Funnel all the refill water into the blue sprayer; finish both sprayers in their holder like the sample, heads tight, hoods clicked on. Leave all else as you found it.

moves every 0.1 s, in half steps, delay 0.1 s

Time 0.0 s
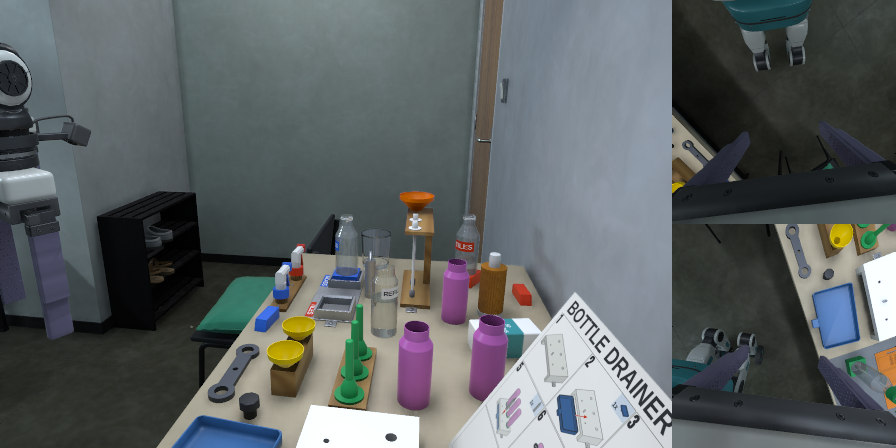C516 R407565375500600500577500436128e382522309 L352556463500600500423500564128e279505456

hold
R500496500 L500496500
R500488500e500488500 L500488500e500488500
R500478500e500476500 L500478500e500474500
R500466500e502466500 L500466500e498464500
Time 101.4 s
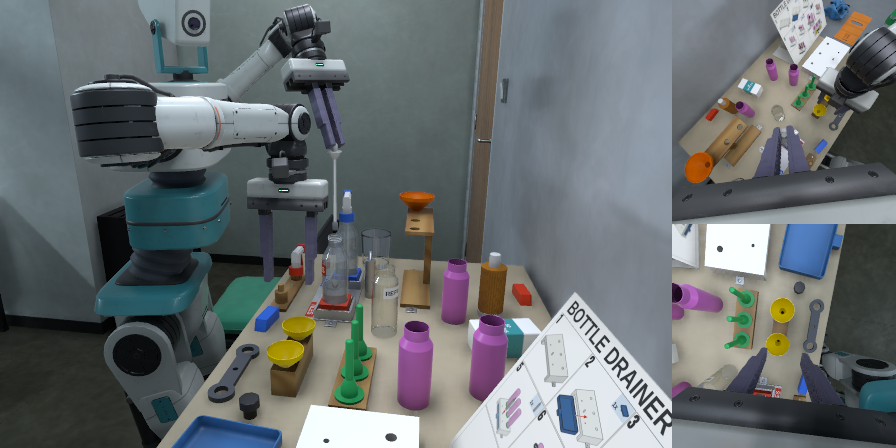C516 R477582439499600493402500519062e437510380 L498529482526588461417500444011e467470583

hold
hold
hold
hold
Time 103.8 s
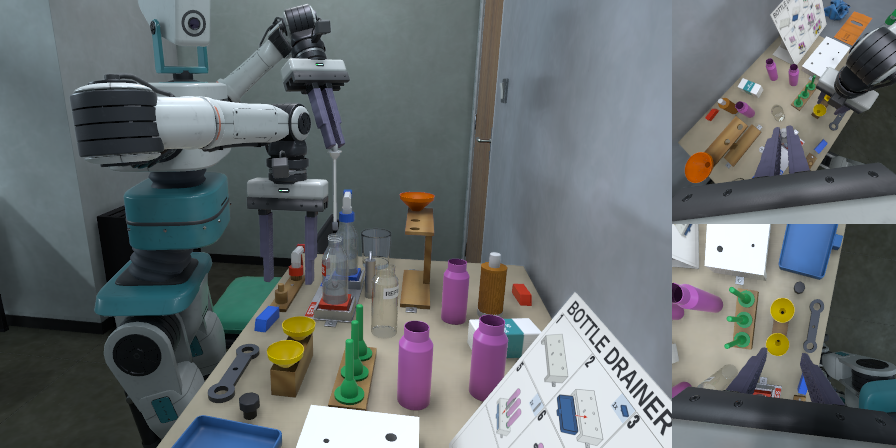C516 R477582439499600493402500519062e437510380 L498529482526588461417500444011e467470583

hold
hold
hold
hold
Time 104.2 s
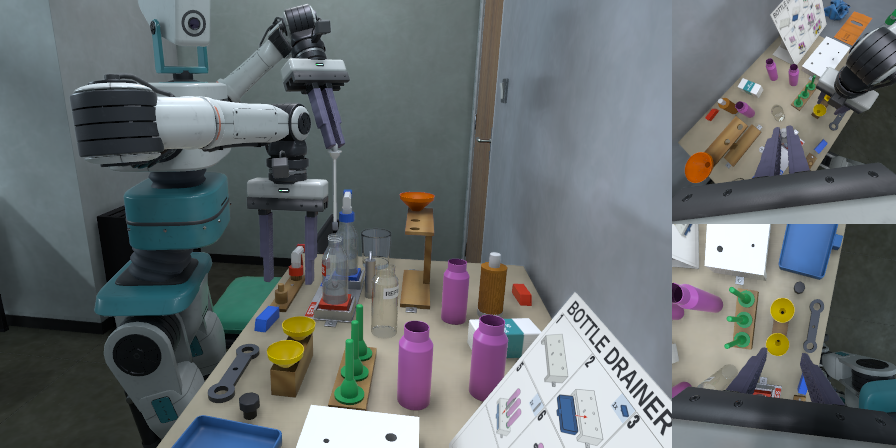C516 R477582439499600493402500519062e437510380 L498529482526588461417500444011e467470583

hold
hold
hold
hold
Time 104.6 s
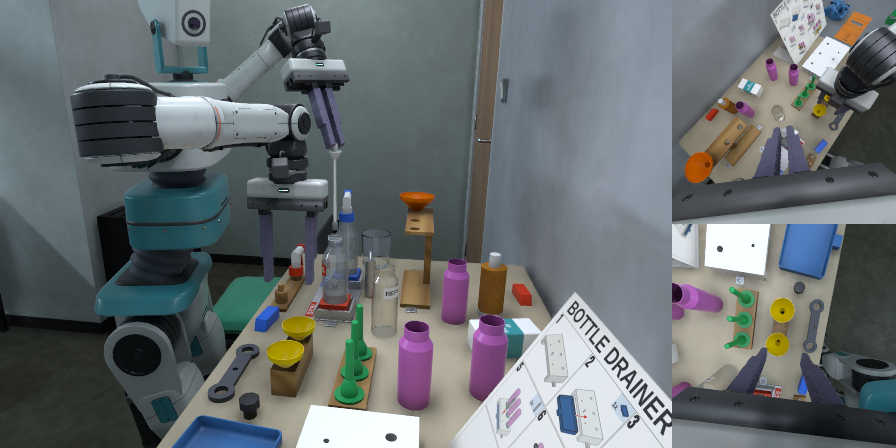C516 R477582439499600493402500519062e437510380 L498529482526588461417500444011e467470583

hold
hold
hold
hold
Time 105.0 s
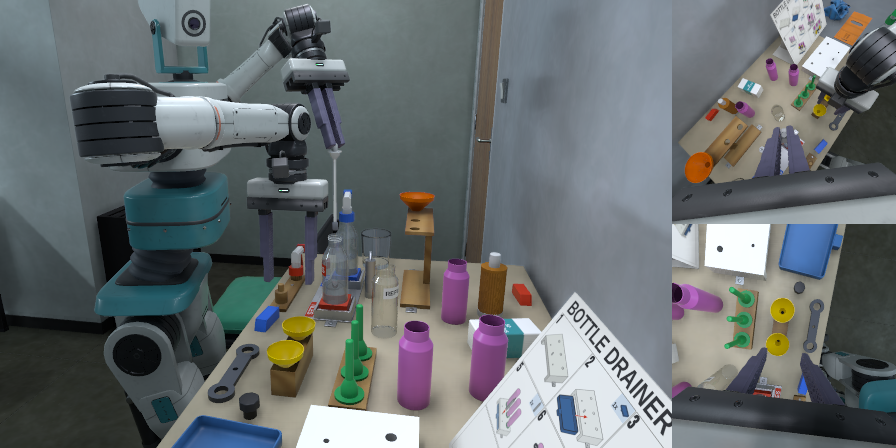C516 R477582439499600493402500519062e437510380 L498529482526588461417500444011e467470583

hold
hold
hold
hold
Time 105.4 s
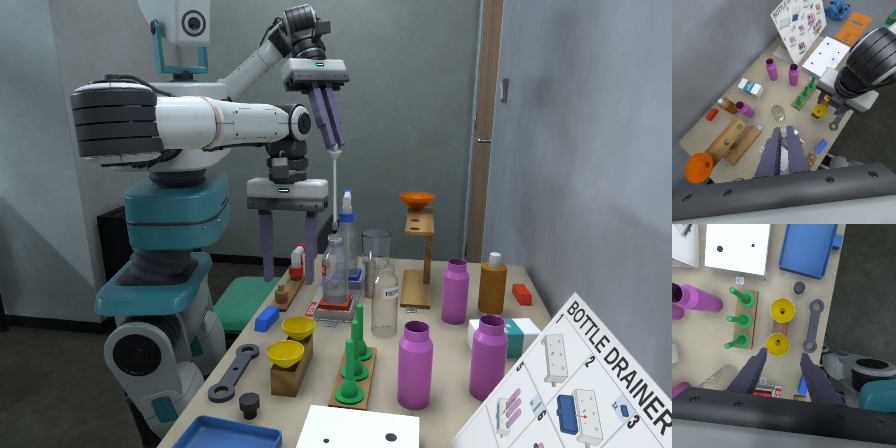C516 R477582439499600493402500519062e437510380 L498529482526588461417500444011e467470583

hold
hold
hold
hold
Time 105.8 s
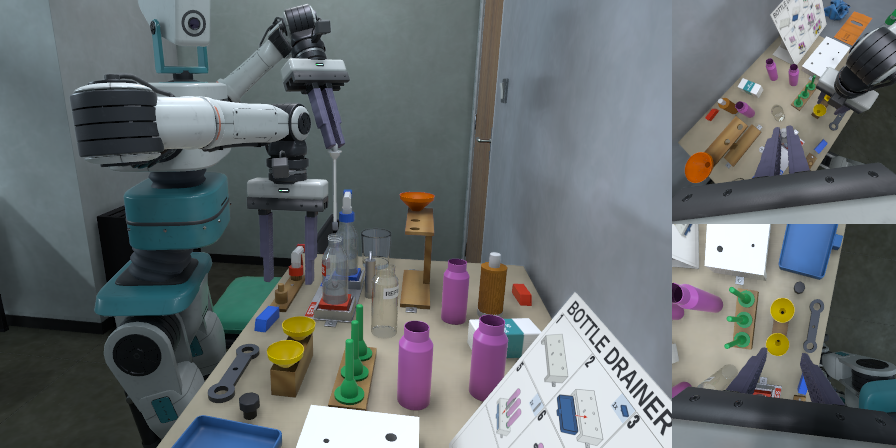C516 R477582439499600493402500519062e437510380 L498529482526588461417500444011e467470583

hold
hold
hold
hold
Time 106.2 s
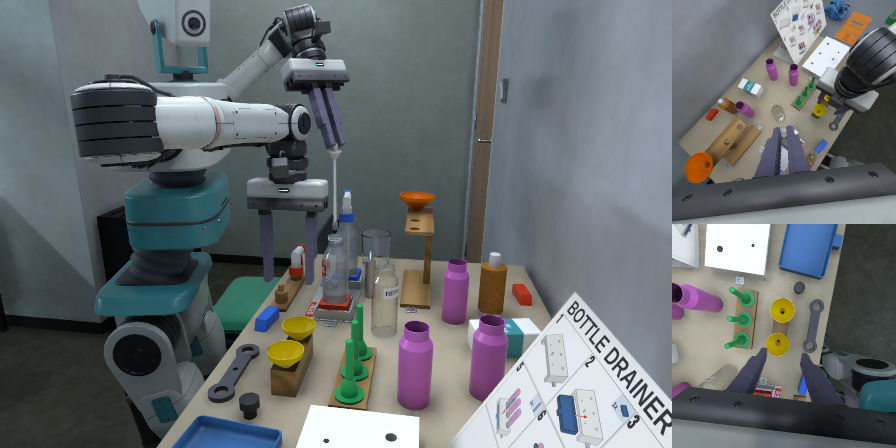C516 R477582439499600493402500519062e437510380 L498529482526588461417500444011e467470583

hold
hold
hold
hold
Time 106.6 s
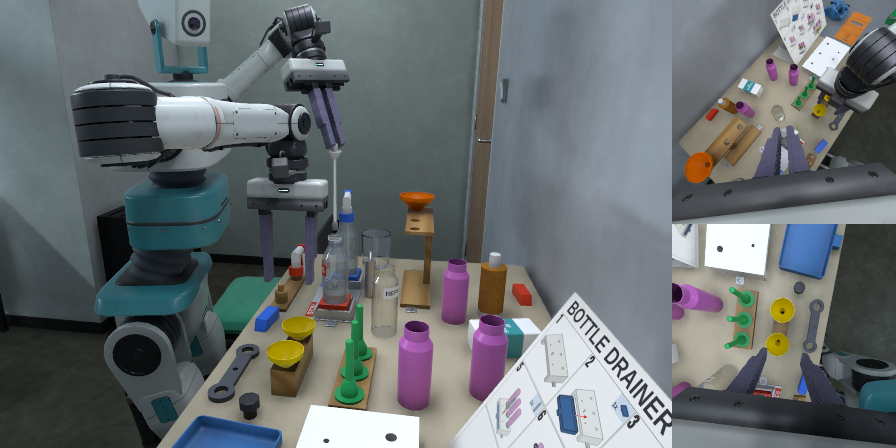C516 R477582439499600493402500519062e437510380 L498529482526588461417500444011e467470583

hold
hold
L500518500
L500538500
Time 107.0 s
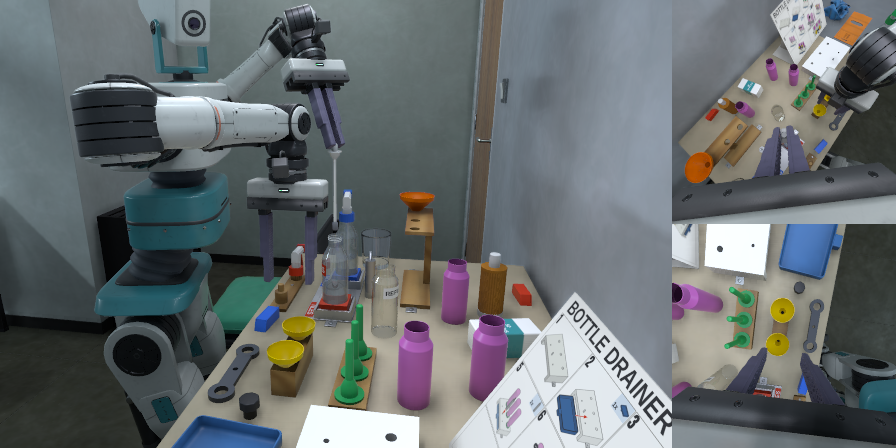C516 R476582439499600493402500519062e437510380 L498530482526588461417500444011e467470583

L500566500
L500586500
L500596500e516520492
L500598500
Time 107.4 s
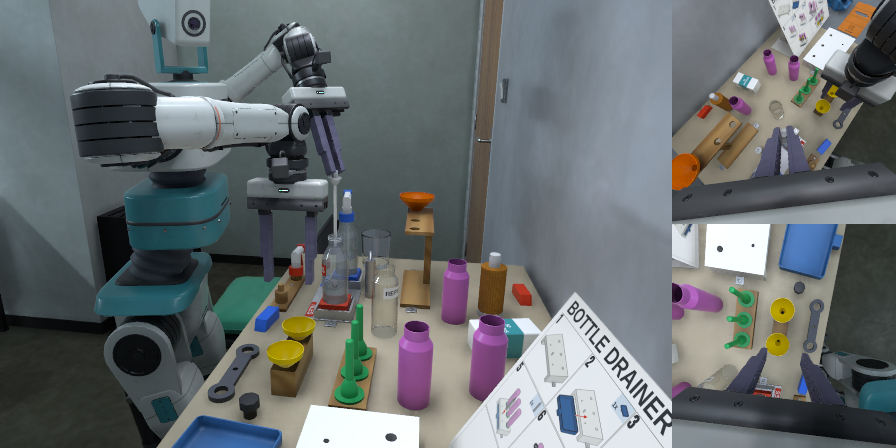C516 R477582439499600493402500519062e437510380 L498548482526588461417500444011e471474582

L498598500
L500594500
L500576500
L498554500
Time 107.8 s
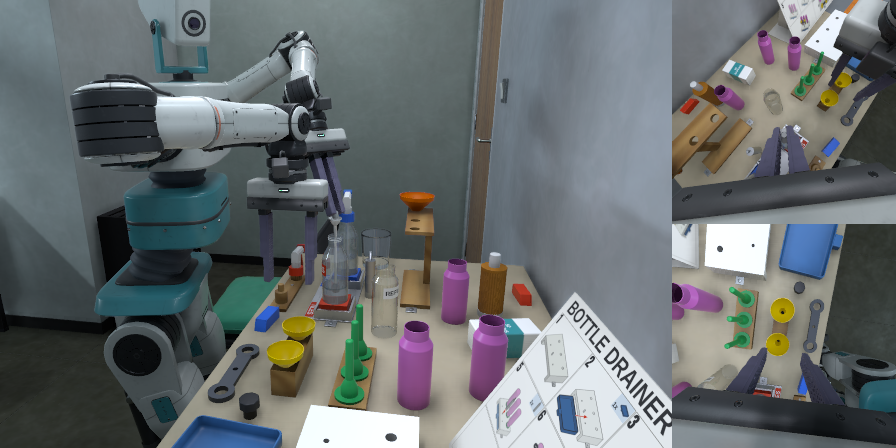C516 R477582439499600493402500519062e437510380 L498569482526588461417500444011e475480578

L500534500
L500524500
hold
hold
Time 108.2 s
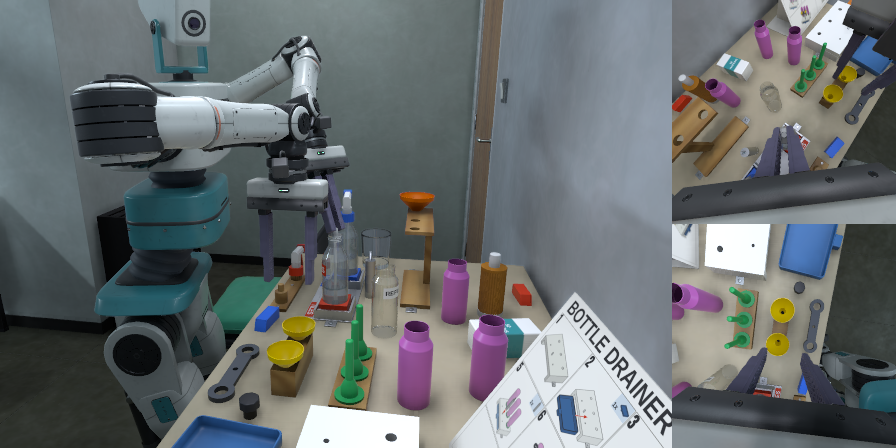C516 R476582439499600493402500519062e437510380 L498573482526588461417500444011e476482577

hold
L500504502500500500535
hold
hold
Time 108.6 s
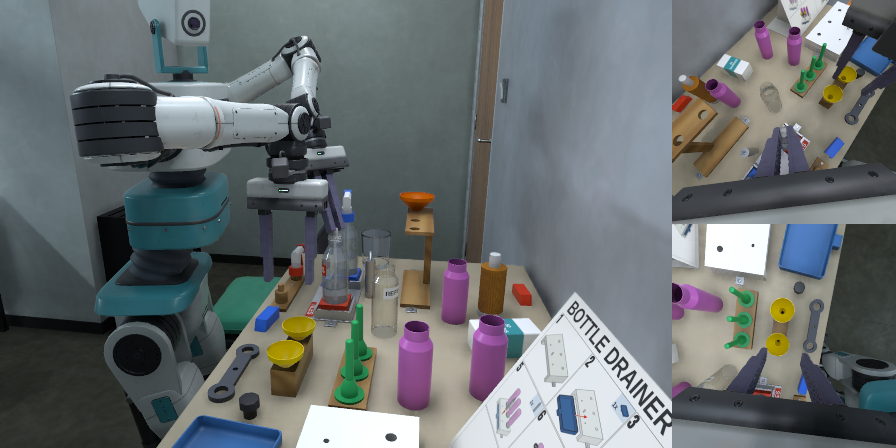C516 R476582439499600493402500519062e437510380 L498573482526588461417500444012e476482577

hold
hold
hold
L500492500
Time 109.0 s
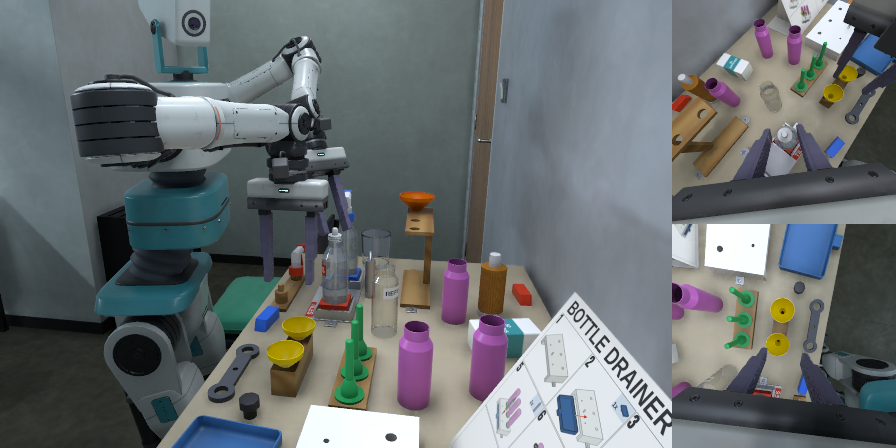C516 R477582439499600493402500519062e437510380 L498573482526588461417500444046e476482577

L500478500e492486502
R501496504 L503462505
R499486513 L509452518
R498478533 L516450539
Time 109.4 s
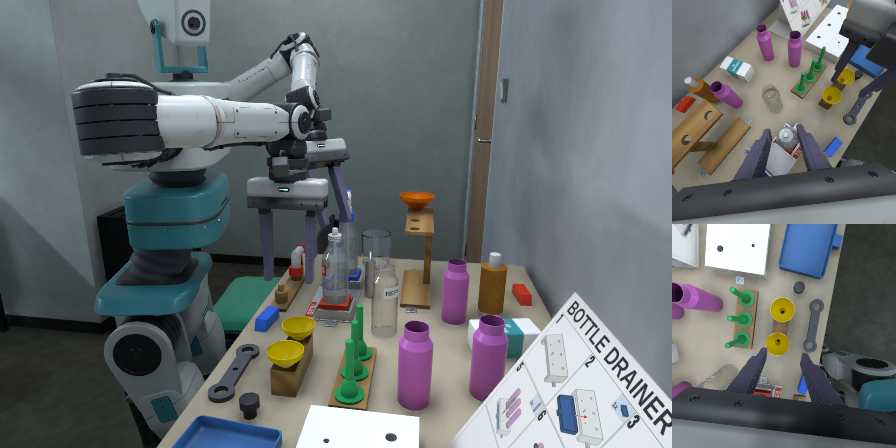C516 R476580440499600493402500519062e438509381 L498566484526588461417500444046e474479580

R496482567 L526458570
R498490596 L535468590
R497500608 L542478599
R495508611e599450588 L540484599
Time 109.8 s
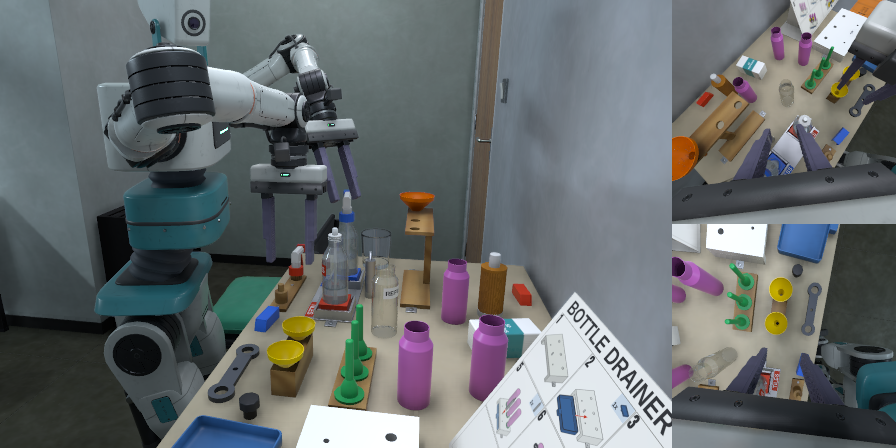C516 R476578458499600492402500519062e456498392 L506558502526588461417500444046e471481599

R495512611e592458600 L540486599
R493514611e585470606 L540488601e467520574
R493516611e575484609 L540490601504500501500
R495516611e564490614 L540490601508500500500
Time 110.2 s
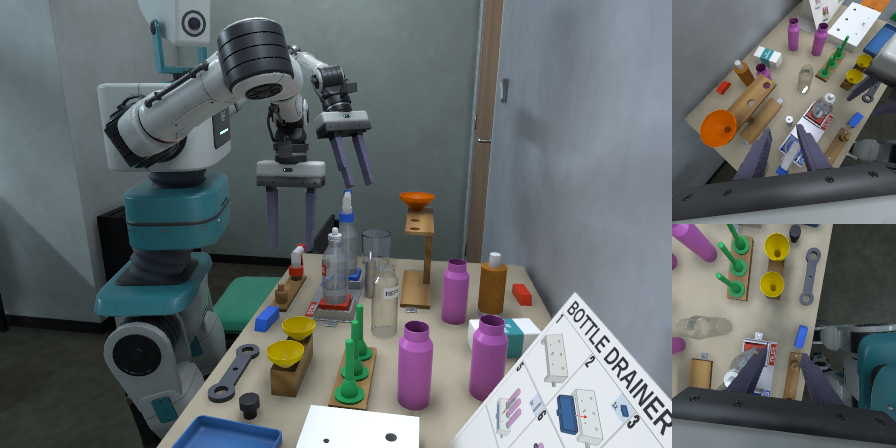C516 R474581485498600492402500519062e475491416 L515555527526589462417500444046e464486617

R495516611e552498615 L541492603516500500500
R497518610e542504615 L541490605523500500500
R497520610 L541490605525500502500
R497524608 L541492605525500502500
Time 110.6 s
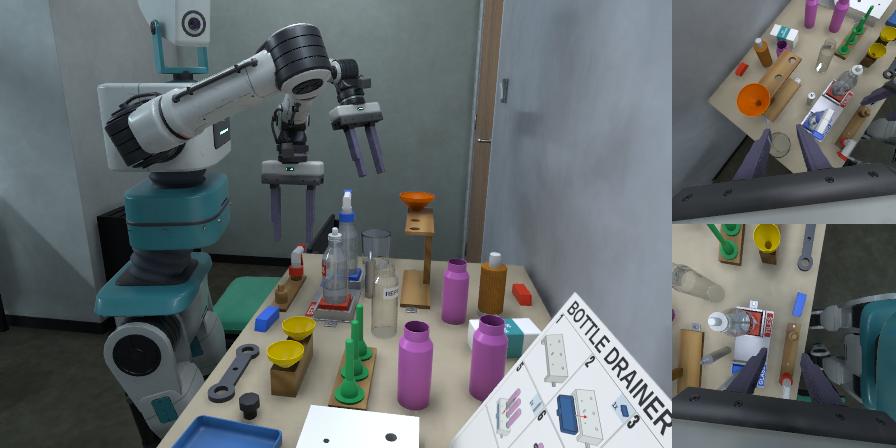C516 R473585506498600492402500519062e485491442 L523553547525593474417507445046e459487623

R496532604 L540492608525500500500
R497536592 L540492608525500500500
R499536562 L540492608525500502500e498494499
R502530531 L541494605525502502500e500492494
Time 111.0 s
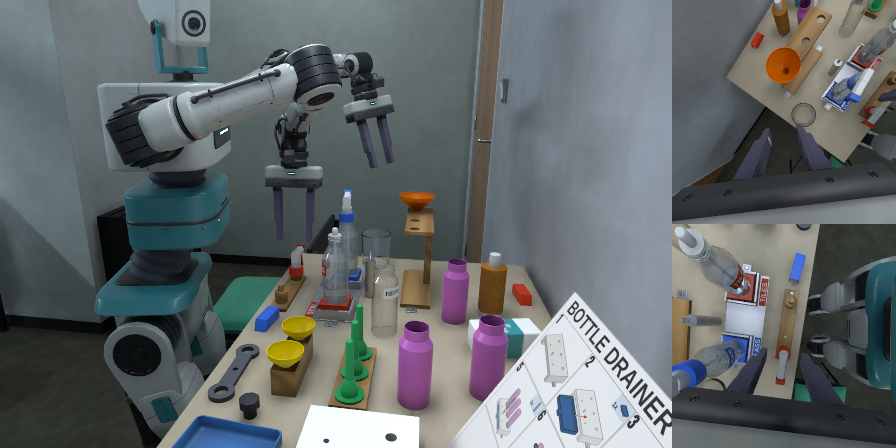C516 R472592525498600492402500519062e488497462 L532552571524597491416516447046e458487624

R502516510 L541494605525502502500
R502506501 L539498606525500502500
L539506604523500500500
L536512592516500500500
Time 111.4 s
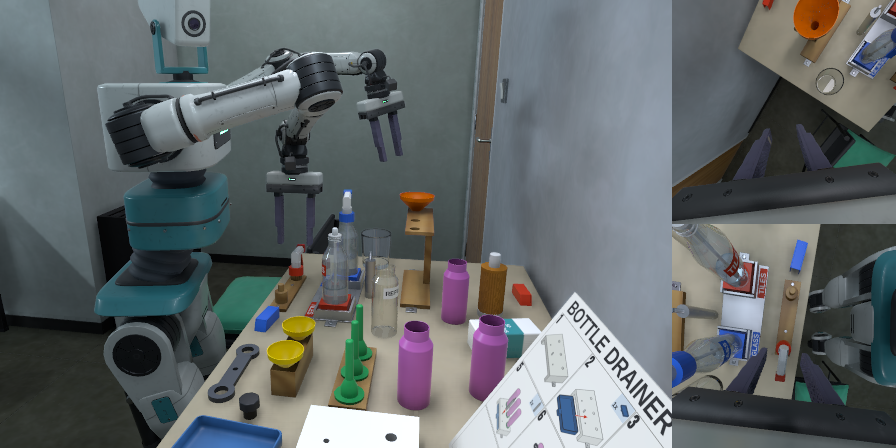C516 R473594526498600493402500519062e488499463 L541552593523597508416524452046e459488623

L524518562510500499500
L513522534
L505514513502500500500
hold
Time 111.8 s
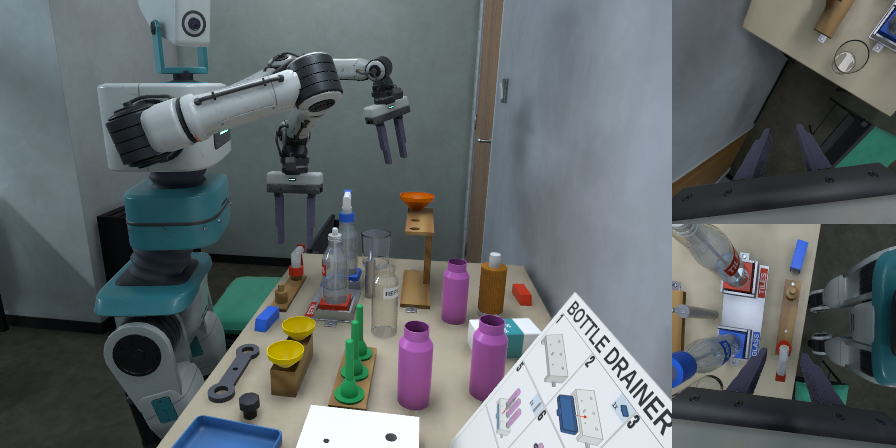C516 R473594526499600493402500519062e488499463 L544555603522597512415525453046e460490624

hold
hold
hold
hold
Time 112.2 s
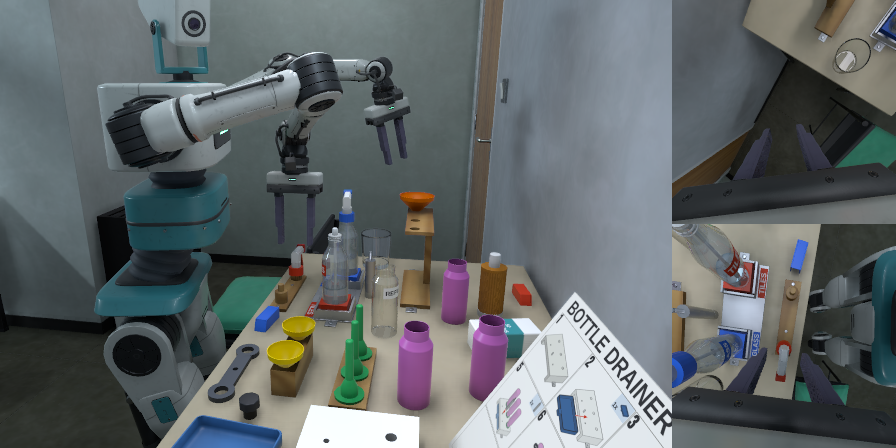C516 R473594526499600493402500519062e488499463 L544555603523597512415526453046e460490624

hold
hold
hold
R498512500
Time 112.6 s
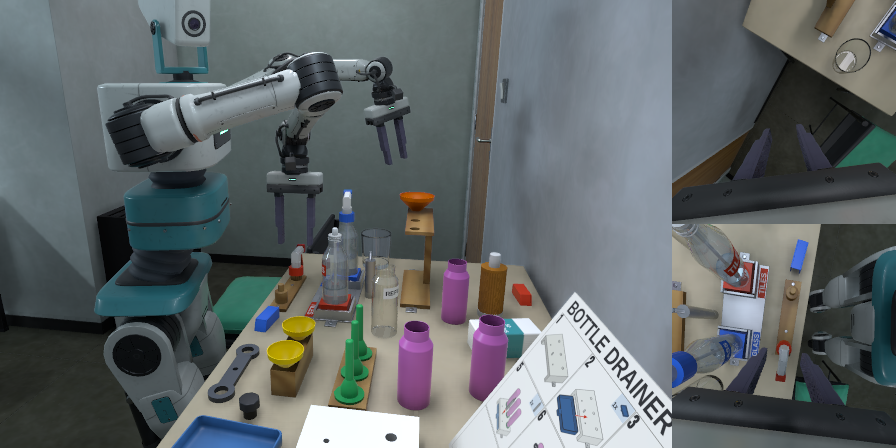C516 R473594526499600493402500519062e488499463 L544555603523597512415526453046e460490624

R498528500
R499548502
R498562500
R500562500e504528516
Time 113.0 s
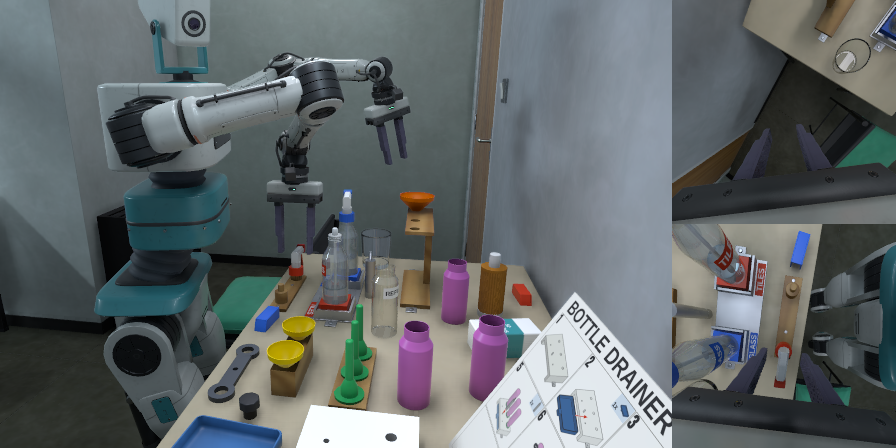C516 R472604526498600493402500519062e489504465 L544555603523597512415526453046e460490624

R500554500
R500540500
R500524500
R500510500
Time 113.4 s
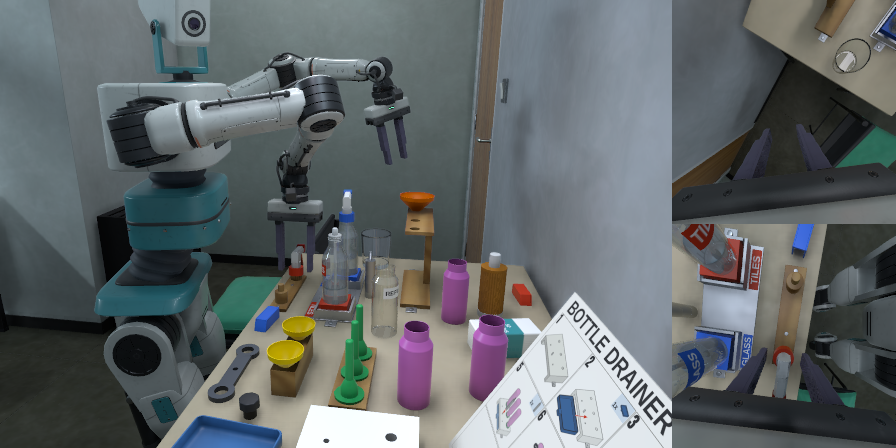C516 R472613526498600493402500519062e490509468 L544555603523597512415526453046e460490624

hold
R500500500
hold
hold
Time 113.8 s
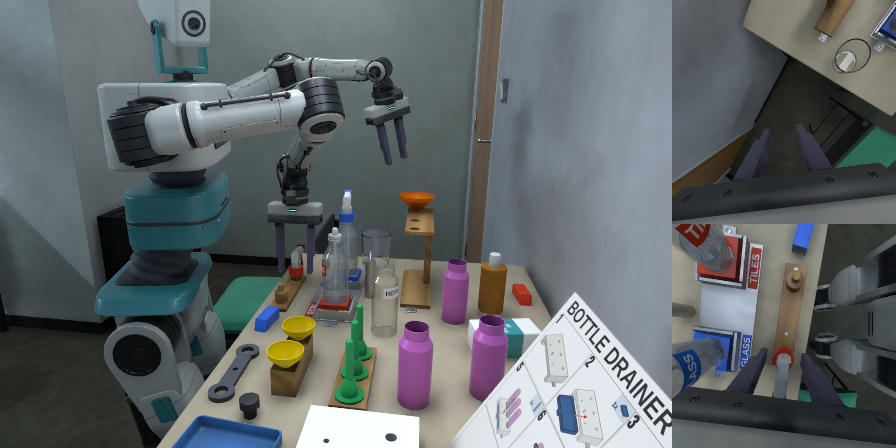C516 R472613526499600493402500519062e490509468 L544555603523597512415526453046e460490624

hold
hold
hold
R500500500500500500460
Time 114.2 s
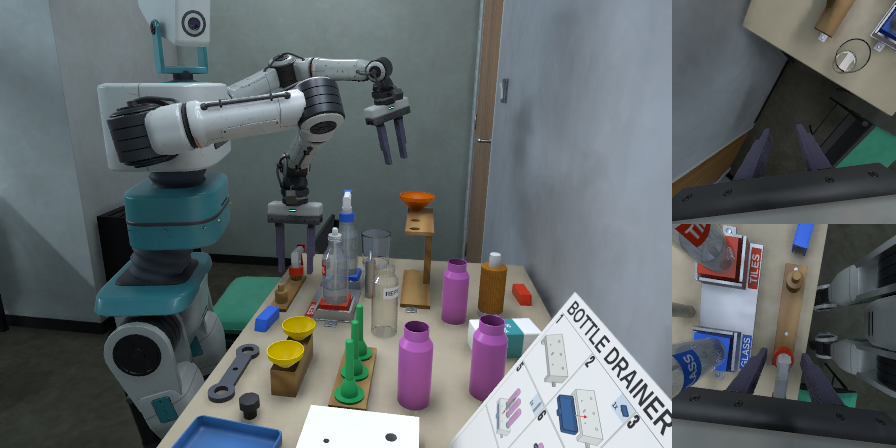C516 R472613526499600493402500519062e490509468 L544555603523597512415526453046e460490624

R500500500500500500460
R500500500500500500460
R500500500500500500460
R500500500500500500490
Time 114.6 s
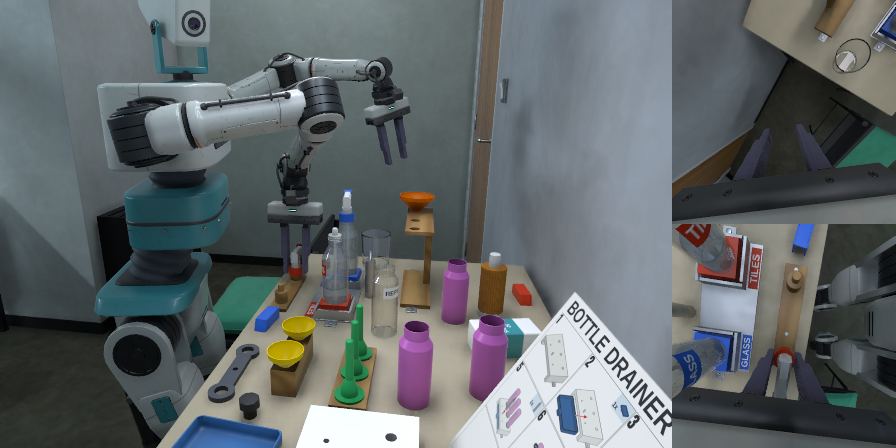C516 R472613526499600493402500519036e490509468 L544555603523597512415526453046e460490624

R500500500500500500490
R500500500500500500490
R500488500
R500468500
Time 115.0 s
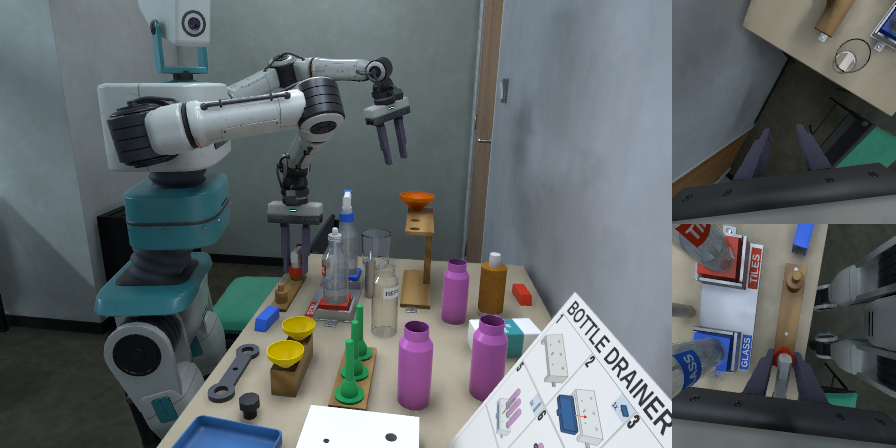C516 R472612526499600493402500519036e489508468 L544555603523597512415526453046e460490624

R500446494500494500500
R502432483500482502500
R502430467501452504500
R504436450503420505500
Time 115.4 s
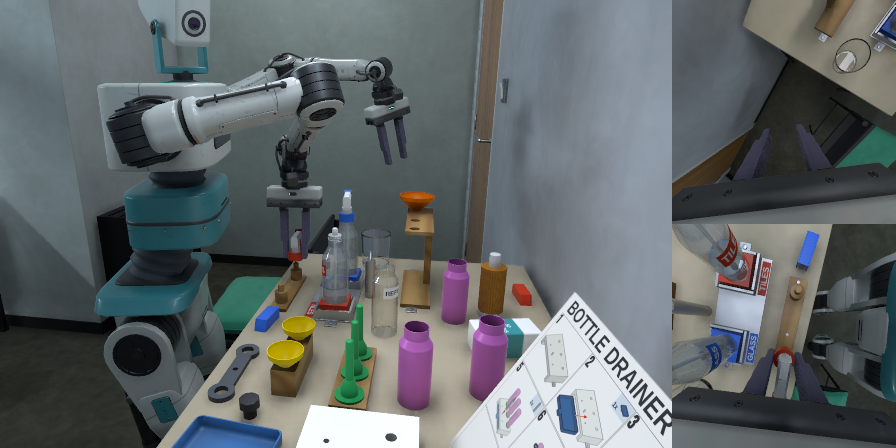C516 R473599523499600494400499501036e489501460 L544555603523597512415526453046e460490624

R508444440503402505500
R509448440503396505500
R511450439503394505500e486484419
R515452438503394503500
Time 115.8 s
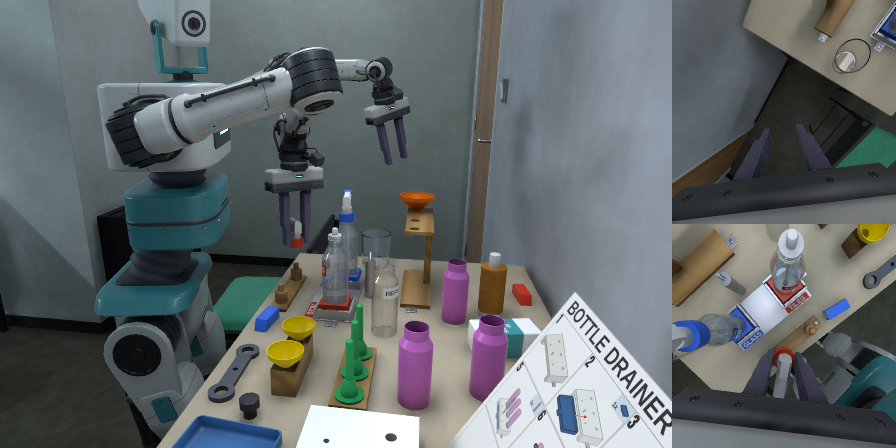C516 R475587509499600497427497431036e487497441 L544555603523597512415526453046e460490624

R520452439502394501500
R522454441502394501500
R524454440500394502500
R528452441500396502500e468502430
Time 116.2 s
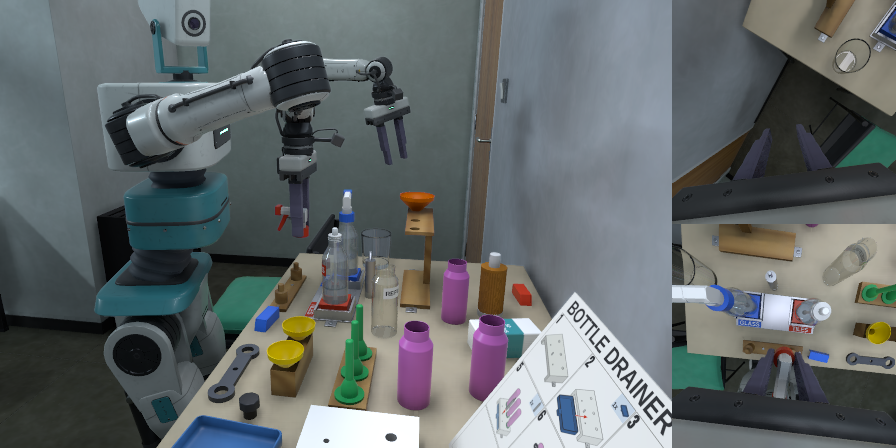C516 R479576496500600499498499400036e481497422 L544555603523597512415526453046e460490624

R539448441502416500500e462498433
R550444436500446500500e461498438
R559444431500472500500e462496448
R565448432e466498455
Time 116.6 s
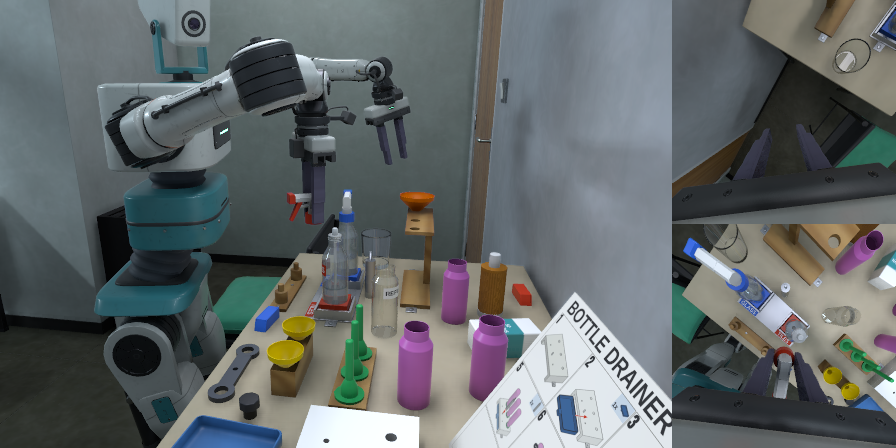C516 R491563480500600501542501409036e473497408 L544555603523597512415526453046e460490624

R567470438
R564498444498500499500
R548522463
R525534483
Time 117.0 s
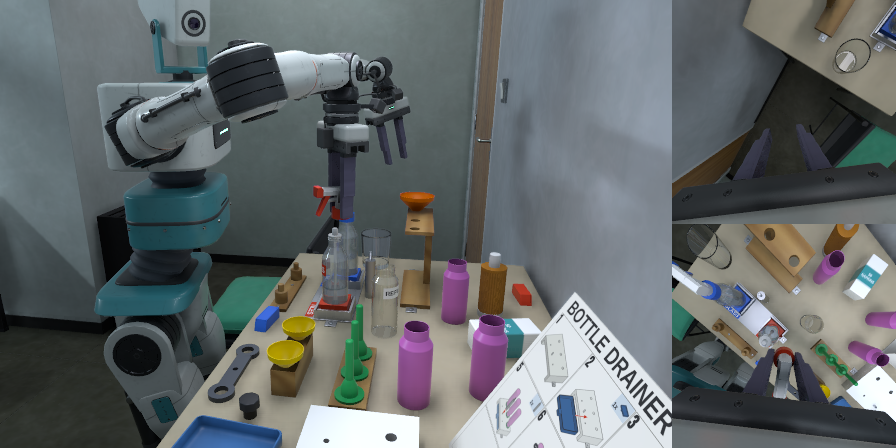C516 R503564470500600500542501409036e469500403 L544555602523597512415526453046e460490624

R507528496
R500512500
hold
hold
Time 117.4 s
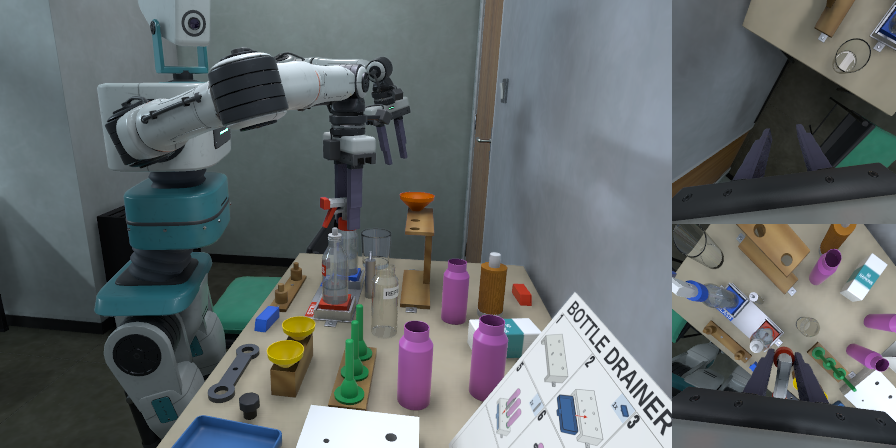C516 R503566470500600500542500409036e470502403 L544555603523597512415526453046e460490624

hold
hold
hold
hold
